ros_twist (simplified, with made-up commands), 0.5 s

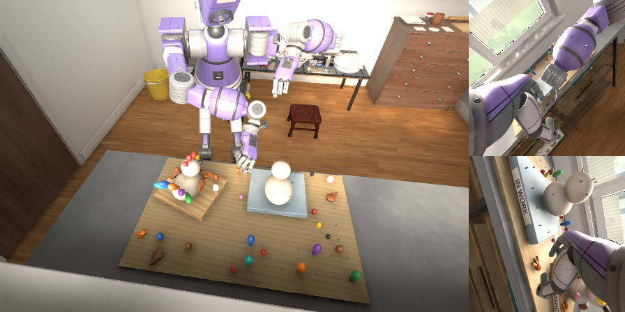R 593 59 35, 12 -56 -82, 98 21 0, 25, tips 17 19 106, 16 75 108, 6 44 75, -10 41 66. L 398 229 228, 0 0 -100, -88 48 0, 26, tips 17 -18 106, 16 -75 108, 6 -43 74, -10 -40 66. Base. Camera 1204 -1 728, -69 5 -72, 7 100 0

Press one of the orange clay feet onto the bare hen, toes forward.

right_twist: {linear: {x: 0.003, y: -0.018, z: -0.046}, angular: {x: 0.00, y: 0.00, z: 0.02}}
right_gripper: {position: 0.016}
right_thumb: {thumb_x: 0.000, thumb_y: 0.009, thumb_z: 0.000}
right_index: {index_x: 0.000, index_y: -0.018, index_z: 0.001}
right_middle: {middle_x: 0.000, middle_y: 0.000, middle_z: 0.000}
right_ring: {ring_x: 0.000, ring_y: 0.000, ring_z: 0.000}
left_twist: {linear: {x: 0.000, y: 0.000, z: 0.000}, angular: {x: 0.00, y: 0.00, z: 0.00}}
left_gripper: {position: 0.026}
left_thumb: {thumb_x: 0.000, thumb_y: 0.000, thumb_z: 0.000}
left_index: {index_x: 0.000, index_y: 0.000, index_z: 0.000}
left_middle: {middle_x: 0.000, middle_y: 0.000, middle_z: 0.000}
left_ring: {ring_x: 0.000, ring_y: 0.000, ring_z: 0.000}
cmd_vel: {linear: {x: 0.000, y: 0.000}, angular: {z: 0.000}}
